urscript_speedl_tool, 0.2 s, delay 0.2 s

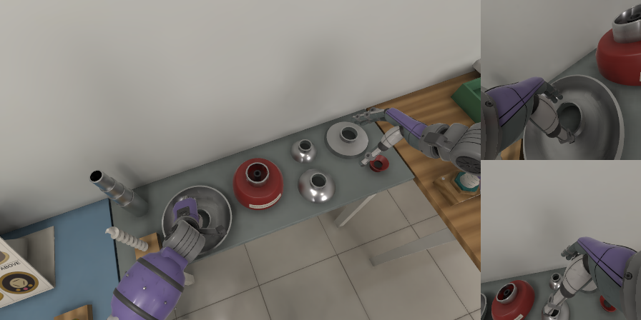R 237 556 334, -65 76 4, 6 0 100, 96, tips 15 -12 123, 21 106 124, 4 106 125, -13 107 122. L -189 782 216, 0 100 0, 35 0 -94, 75, tips 15 -5 126, 23 -95 126, 6 -94 126, -10 -40 65. Base. Camera 825, -7 88 46, 100 8 0

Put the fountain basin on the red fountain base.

speedl(in_tool([0.000, 0.000, 0.000, 0.00, 0.00, 0.00]), a=5) # right
rq_move(0) # right
set_thumb([0.000, 0.000, 0.000]) # right
set_index([0.000, 0.000, 0.000]) # right
set_middle([0.000, 0.000, 0.000]) # right
set_ring([0.000, 0.000, 0.000]) # right
speedl(in_tool([-0.001, 0.000, 0.032, 0.00, 0.00, 0.00]), a=5) # left
rq_move(57) # left
set_thumb([0.000, -0.007, -0.001]) # left
set_index([0.000, 0.019, 0.001]) # left
set_middle([-0.001, 0.009, 0.000]) # left
set_ring([0.000, 0.000, 0.000]) # left
set_base([0.000, 0.000, 0.00])
